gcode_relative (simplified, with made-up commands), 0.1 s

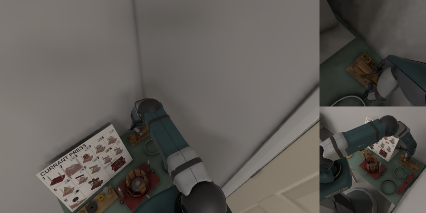R 646 44 61, -37 -21 -90, 86 30 -42, 18, tips 17 24 106, 17 70 108, 7 43 74. Base. Camera 14 143 1014, 64 -26 -72, -38 -93 0

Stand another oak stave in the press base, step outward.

G91 G1 X0.0 Y0.0 Z0.0 A0.0 B0.0 C0.0 S11.3
M100 (thumb) 0.5 2.6 0.0
M100 (index) 0.5 -2.5 0.0
